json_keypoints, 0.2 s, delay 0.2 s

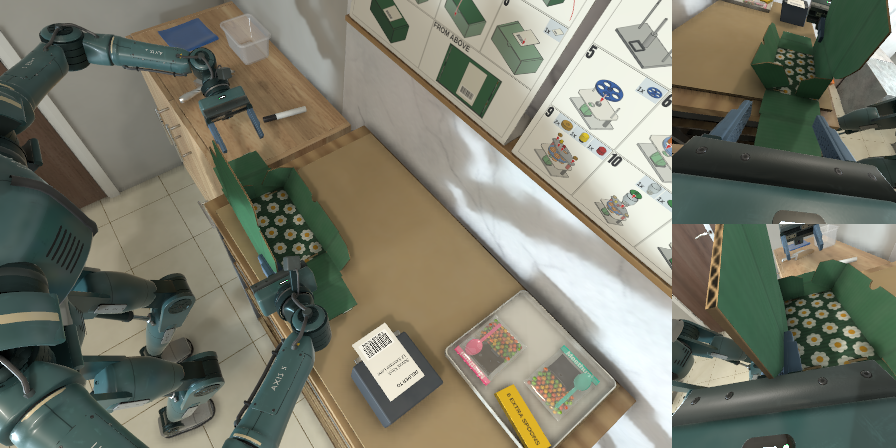R 417 -137 81, -5 93 -37, 100 5 -2, 3. L 492 187 89, 5 -89 -46, -100 -5 -1, 86. Base. Camera 354 -522 815, 27 46 -85, 88 -47 2
{"right": {"points": [422.9, -248.6, 125.1, 405.4, -137.9, 80.7, 428.0, -136.8, 80.3]}, "left": {"points": [486.5, 293.1, 144.2, 439.1, 184.2, 88.7, 544.8, 189.1, 89.7]}, "base": [0.0, 0.0, 0.000]}

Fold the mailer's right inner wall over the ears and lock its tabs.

{"right": {"points": [421.5, -256.1, 125.2, 405.8, -142.8, 87.5, 425.8, -141.8, 87.6]}, "left": {"points": [526.4, 339.3, 145.8, 470.4, 238.2, 76.7, 592.4, 243.8, 77.6]}, "base": [-0.1, -0.2, 0.000]}
